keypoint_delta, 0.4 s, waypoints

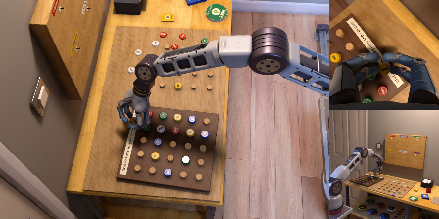R -205 1299 660, -36 87 -34, -69 0 73, 5, tips 18 -16 126, 18 5 124, -18 20 131, -18 -20 131. Base. Camera 1370, -5 88 48, 100 6 0

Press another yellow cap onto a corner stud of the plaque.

R510499381504500497498500503t500501500i500500500m500483491r500516492 B500500500
